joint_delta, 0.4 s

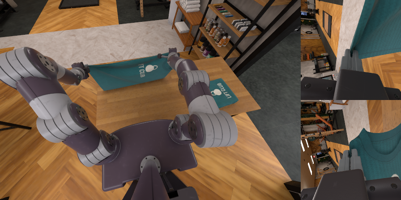R joints 9 -14 97 40 48 -11 39, 617 -308 352, 86 -28 -43, -45 0 -89, 6. L joints 19 29 12 108 -31 -34 -73, 612 315 348, 88 0 -47, -47 0 -88, 4. Torso joints 829. Base. Camera 5 -13 865, 44 -10 -89, -21 -98 0

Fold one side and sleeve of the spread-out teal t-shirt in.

R510462495625367477626501 L516491536550512470459497 T501 B500500500
